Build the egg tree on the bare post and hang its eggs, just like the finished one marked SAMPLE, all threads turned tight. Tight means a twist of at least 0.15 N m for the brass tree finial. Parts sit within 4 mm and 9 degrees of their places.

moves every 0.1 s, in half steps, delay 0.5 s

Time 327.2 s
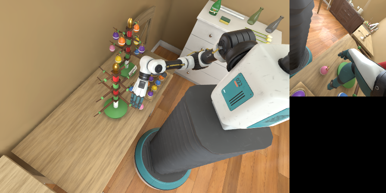C557 R528696363500600498476498403096t515488623i521605624m504606625r488607622l472604603e607648408

R509560498500498500500t500506500i500489500m500488500r500489500l500489501
R510554496t500505500i500495500m500495500r500491500l500495500
R509546495t499500500m500499500l500496500
R507534496t500505500i500499500m499500500
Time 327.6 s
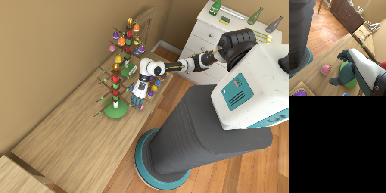C557 R528701363500600498477498403074t515504624i521592625m504593625r488595622l473594607e608650405

R506522498t500502500i500498500m500498500
R503510497t500504500m500499500
Rt500499500
Rt500504500i500498500m500499500
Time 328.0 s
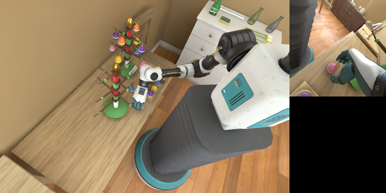C557 R530713363500600498477498403055t515512624i521581625m504581625r488582622l473584609e610654398

Rt500499500i500499500
hold
Rt500504500i500495500m500495500r500495500l500495500
hold
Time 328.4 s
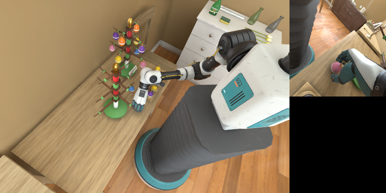C557 R531717363500600498477498403051t515515624i521580625m504581625r488581622l473582609e611655395

Ri500495500m500495500r500495500l500495500
Rt500504500i500495500m500495500r500495500l500495500
Rt500504500i500495500m500495500r500495500l500495500
Rt500504500i500495500m500495500r500494500l500495500
Rt500499500i500499500m500495500r500494500l500495500
Rt500499500m500495500r500494500l500495500
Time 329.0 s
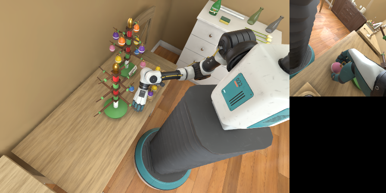C557 R531717363500600498477498403042t515519624i521575625m504576625r488576622l473577609e611655395

Rt500504499i500497499m500500499l500496500
Rt501511498i500495499
Rt500509499i500496500m500501500
Rt500508499i500496499m500499500
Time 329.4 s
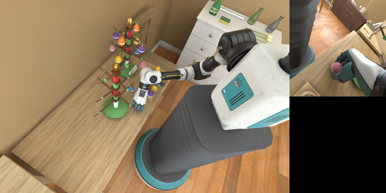C557 R531717363500600498477498403034t515521625i521570626m504570625r488570622l472572609e611655395

Ri500494499m500497500
Rt501508499i500493499m500496499r500498500l500499500
hold
hold
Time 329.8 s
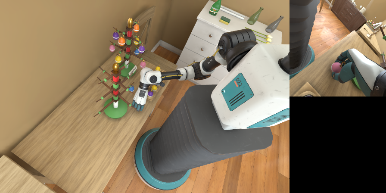C557 R531717363500600498477498403033t515522624i521570626m504571625r488565622l472567609e611655395

R499494499t501509498l500499500
R499484499t501510498
R499464499i499494498
R499440499500498500500i499493498
R501424501500494500500
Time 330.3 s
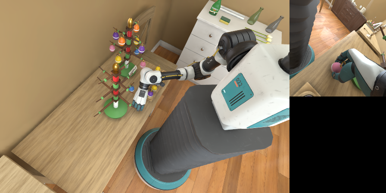C557 R531717363500600498477498403032t515522624i521569626m504570625r488564622l472566609e611655395

R504420504500486500500t501510498
R504430510500478500500
R502442514499468499500t501512498i500492498
R502452517500464497500
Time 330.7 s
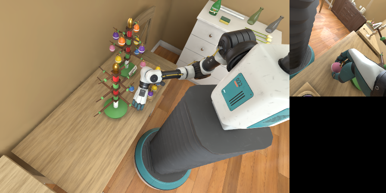C557 R531714363500600498477498403032t515522624i521569626m504570625r488563622l472565609e611654397

R502452520500460497500
R500450524499460499500m501496499
R498446528499460499500
R497442532499460499500
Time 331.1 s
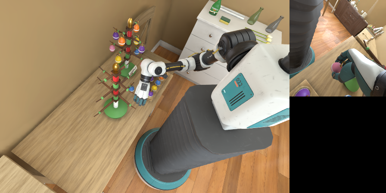C557 R532699364499600498486498401032t515522624i521569626m504570625r488563622l472565609e609648408

R491434535499460499500
R483426544501462499500
R476418554501466499500
R468414560501472499500
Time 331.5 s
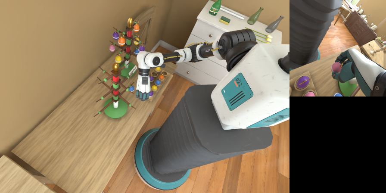C557 R532689369501600498517497401032t515522624i521569625m504570625r488563622l472565609e598638420

R461416561501482499500
R454422560501494499500
R447428555501506501500
R439438549501516501500
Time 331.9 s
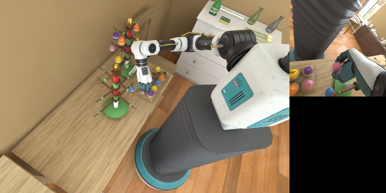C557 R531677376502600498540497408032t515522625i521569625m504569625r488563622l472565609e591631426

R431448543501526501500
R427460533501534501500t502512497
R431472521501538501500
R436482512501540501500
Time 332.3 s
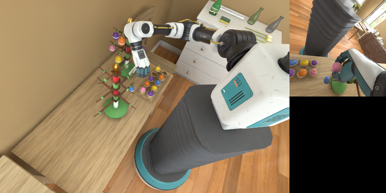C557 R524661389503600499552498415032t515522625i521569625m504569625r488563622l472565609e581618432

R440490505500540503500
R443494499500540503500
R445498498500540503500
R446500497501540504500
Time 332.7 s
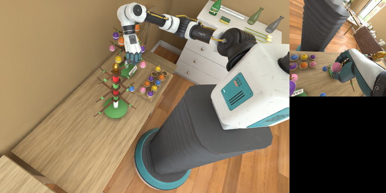C557 R510650399502600499538498407032t515522624i521569625m504569625r488563622l472565609e573616430

R445500498501540504500
R442498498501540501500
R439498498501540501500
R435498499501540501500
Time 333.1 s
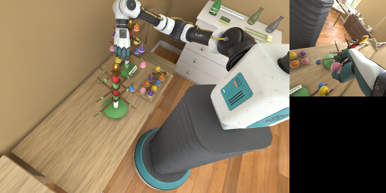C557 R497648401501600498510498401032t516522624i521569625m504569625r488563622l472565609e568619426

R432498502501540501500
R430496503500538500500
R430496506500536500500
R439496506500528500500
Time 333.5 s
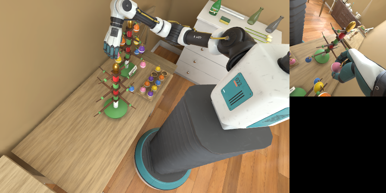C557 R486648402499600498482498402032t516522624i521569625m504569625r488563622l472565609e563622421

R454496503500520500500
R474494501500512500500
R492494499
hold
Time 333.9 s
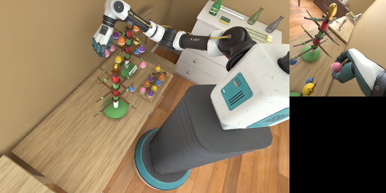C557 R471649402499600499456498410032t516522624i521569625m504569625r488563622l472565609e555625413

hold
hold
hold
R504496499
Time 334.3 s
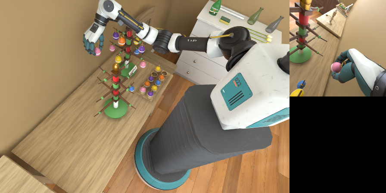C557 R461649404500600498442498419032t516522624i521569625m504569625r488563622l472565609e547623406

hold
hold
hold
B500500501
B498498511
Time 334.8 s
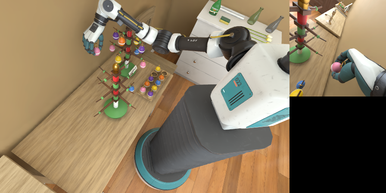C557 R461648404499600498442498419032t516522624i521569625m504569625r488563622l472565609e546623406

B496496528
R504496499 B494494541
B494494543
B495495534
B498498516
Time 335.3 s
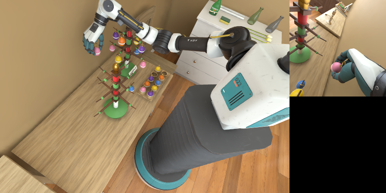C557 R461648404499600498442498419032t516522624i521569625m504569625r488563622l472565609e547623406

hold
hold
R504508496500502500500 B500500501
R506526498500506500500
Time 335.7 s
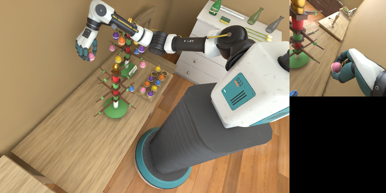C557 R455648391499600498450498413032t516522624i521569625m504569625r488563622l472565609e540623402

R506556500500512500500
R506580500500518500500
R507598502500522500500
R508604501500522500500
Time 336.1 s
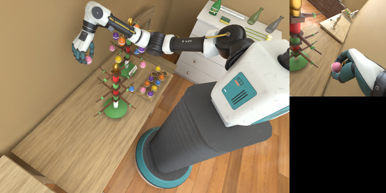C557 R453648387499600498453498412032t516522624i521569625m504569625r488563622l472565609e538623400

R516602497500522500500
R523590490501522501500
R523564490501518501500
R517538493500512503500
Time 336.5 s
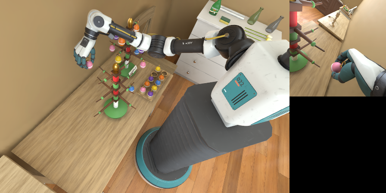C557 R453659386500600498447498415032t516522624i521569625m504569625r488563622l472565609e541628400

R509514495
hold
hold
hold
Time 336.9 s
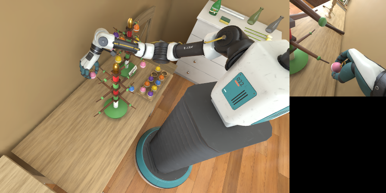C557 R456680386500600498434499425032t516522624i521569625m504569625r488563622l472565609e549637399

hold
hold
R503494500
hold
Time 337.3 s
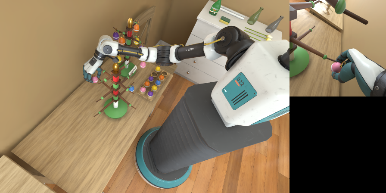C557 R458685385499600498430498428032t516522624i521569625m504569625r488563622l472565609e553640399

R503496500
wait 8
R512496492500498500500
R522498486500494500500
R531500481
R531500478
R531500478
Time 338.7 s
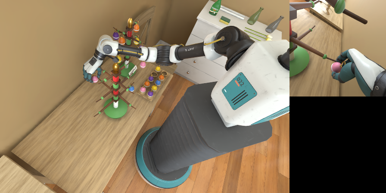C557 R458685385499600498430498428032t516522624i521569625m504569625r488563622l472565609e553639399

R528500478
R521506484
R512510489
hold
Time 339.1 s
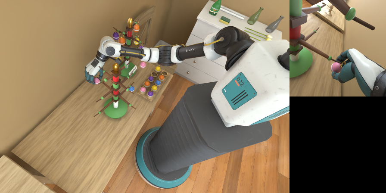C557 R462686382499600498432498427032t516522624i521569625m504569625r488563622l472565609e556641401

Rt500511498
hold
hold
R501498499t501506499i499496499m500498499
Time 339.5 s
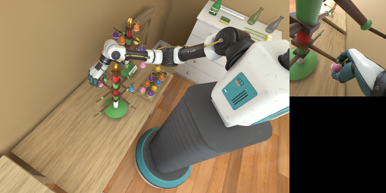C557 R466687379499600498432498427032t516522624i521569625m504569625r488563622l472565609e561643402

R501500499t501500500i500501500m500499500
Rt500498500i500502500m500502500r500502500l500502500
R501498499t500496500i500504500m500505500r500505500l500505500
R494494505t500491500i500510500m500511500r500514500l500515500
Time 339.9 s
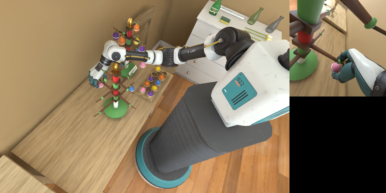C557 R466688379499600498432498427032t515522624i521569625m504569625r488563622l472565609e561644401

R487490512l500516500
R477484523t500495500m500506500r500512500
R470480529
R469470525501500499500t499501500
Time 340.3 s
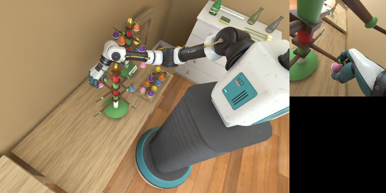C557 R466688379499600498432498427037t516520624i521572625m504572625r488565622l472567609e561644401

R475458514
R490438498500498497500
R504420486502498496500
R514402480502498496500
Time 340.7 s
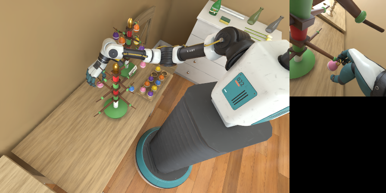C557 R463687382499600498432498427053t516513624i521580625m504581625r488579622l472583609e559642401

R523392477
R528390478
R530390476
R530390473499500501500
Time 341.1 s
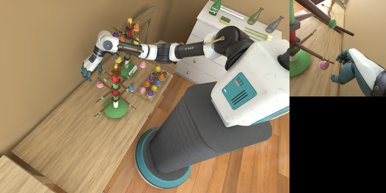C557 R459678384501600498433499426052t515514624i521581625m504581625r488581622l472583609e553638401

R527392468
R525400465500502503500
R520414466500502503500
R516436473500502503500
